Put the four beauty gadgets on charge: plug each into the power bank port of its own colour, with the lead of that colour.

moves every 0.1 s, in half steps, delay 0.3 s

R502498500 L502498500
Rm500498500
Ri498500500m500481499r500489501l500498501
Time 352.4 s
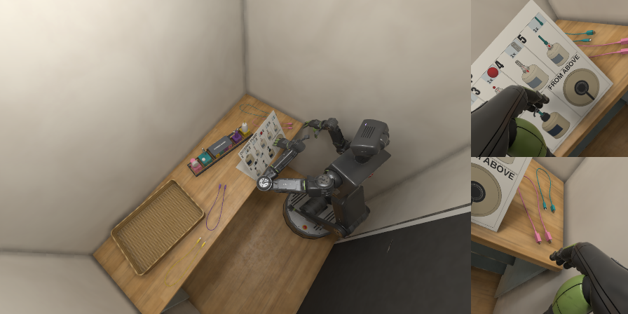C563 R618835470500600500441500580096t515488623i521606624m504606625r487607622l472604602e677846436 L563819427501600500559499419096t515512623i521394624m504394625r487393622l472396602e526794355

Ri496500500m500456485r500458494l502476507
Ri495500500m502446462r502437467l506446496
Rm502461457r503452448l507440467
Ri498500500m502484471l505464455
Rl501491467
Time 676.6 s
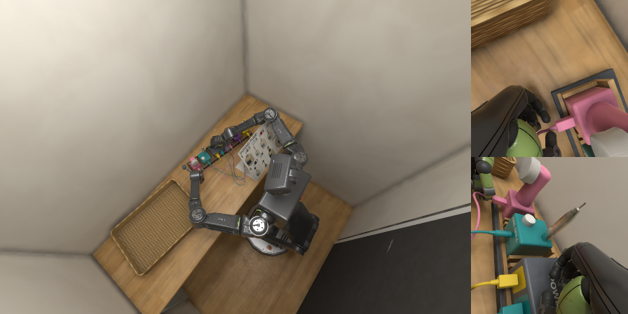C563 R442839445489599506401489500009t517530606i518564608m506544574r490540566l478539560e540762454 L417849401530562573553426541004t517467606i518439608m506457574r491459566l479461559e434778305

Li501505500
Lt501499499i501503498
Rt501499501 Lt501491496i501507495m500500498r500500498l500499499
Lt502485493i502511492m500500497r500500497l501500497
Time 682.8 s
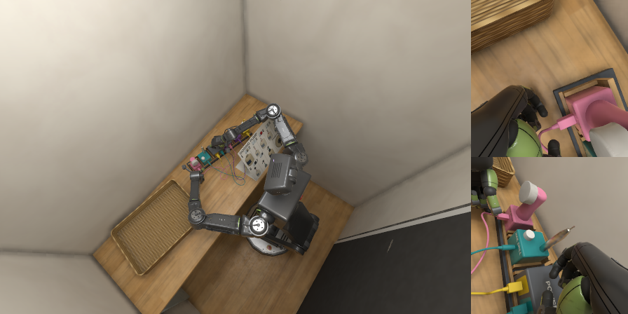C563 R447824436493599510401492507009t517530606i518564608m506544574r490540566l478539560e543753454 L417847399530562573553426541022t517479607i517427608m506456574r490460566l478461557e433777303

R538428452510508488500e502444474 L520432442l501500501
R540426452512506488500e500442470 L528424440
R540428454512504488500e500444466 L530422442
R536436458512504488500 L528430448
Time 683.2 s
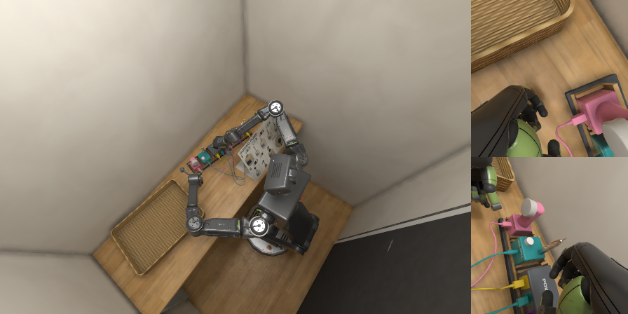C563 R454809427500599516401498514009t517530606i518564608m506544574r490540566l478539560e545742450 L418837390530562573553426541022t517479607i517427608m506456574r490460566l478461559e432771294

R530446466510504490500 L524442456
R522460474506504492500 L518456468
R516474484504502496500 L512472480e506484480
R508486492 L508484492
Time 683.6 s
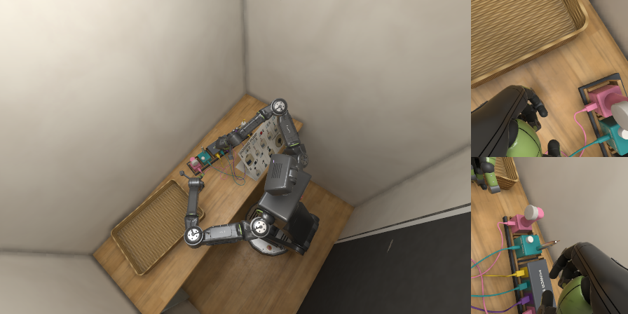C563 R463795418509596525402504517009t517530606i518564608m506544574r490540566l478539560e546730443 L424821378530562573553426541022t517479607i517427608m506456574r490460566l479461560e434764280

R506494498 L504492498500500500500
hold
hold
R502498500
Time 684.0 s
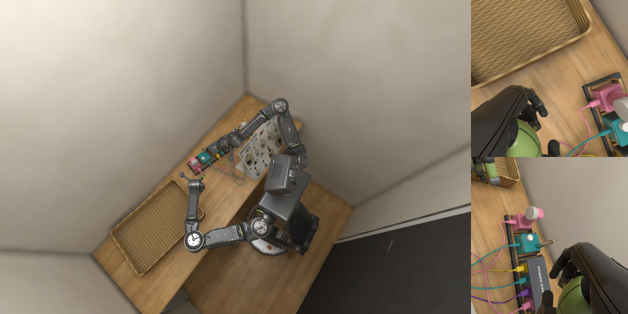C563 R465790415512595528402506519009t517530606i518564608m506544574r490540566l478539560e546725440 L426816374530562573553426541022t517479607i517427608m506456574r490460566l479461560e435760274

hold
hold
hold
hold
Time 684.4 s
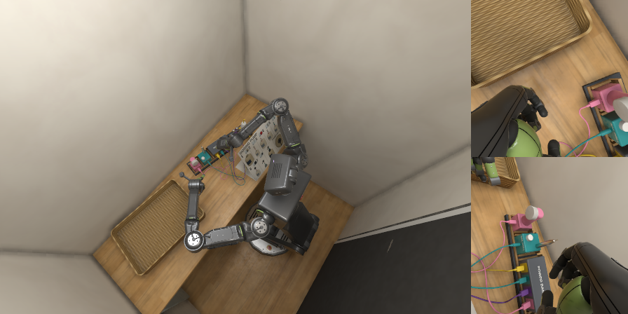C563 R465790415511595528402506519009t517530606i518564608m506544574r490540566l478539560e546725440 L426816374530562573553426541022t517479607i517427608m506456574r490460566l479461560e435760274

hold
hold
hold
hold
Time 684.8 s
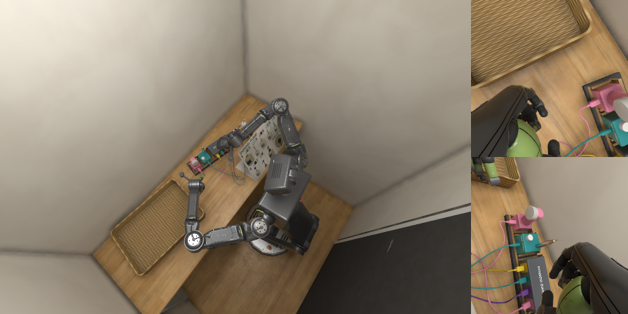C563 R465790415511595527402506519009t517530606i518564608m506544574r490540566l478539560e546725440 L426816374530562573552426541022t517479607i517427608m506456574r490460566l479461560e435760274

done
